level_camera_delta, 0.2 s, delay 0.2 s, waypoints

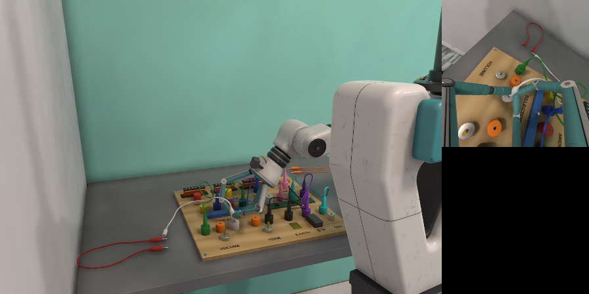R 11 481 829, -64 75 -20, -30 0 95, 4, tips 0 -14 165, 6 3 168, -2 4 167. Base. Camera 516, 0 31 95, 100 1 0

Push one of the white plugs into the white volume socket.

R506504502501500496505t500515492i481489486m515488486 B500500500
